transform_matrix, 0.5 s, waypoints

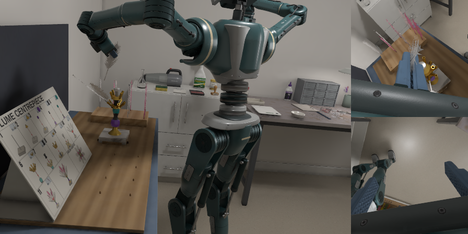R 313 -475 502, 0 0 -100, 0 -100 0, 110. L 294 419 401, 39 -74 -55, -85 -5 -53, 1. Base. Camera -784 1070 548, 69 -66 -30, -66 -74 11
right matrix: 1.000 -0.001 0.001 0.313 -0.001 -1.000 0.001 -0.475 0.001 -0.001 -1.000 0.502; gripper: 0.110
left matrix: -0.360 -0.849 0.387 0.294 -0.672 -0.052 -0.739 0.419 0.647 -0.526 -0.552 0.401; gripper: 0.001
base: 0.000 0.000 0.000

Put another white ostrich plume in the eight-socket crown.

right matrix: 1.000 -0.002 0.001 0.313 -0.002 -1.000 0.000 -0.475 0.001 0.000 -1.000 0.502
left matrix: -0.678 -0.667 0.309 0.180 -0.539 0.164 -0.826 0.436 0.501 -0.727 -0.471 0.344; gripper: 0.000
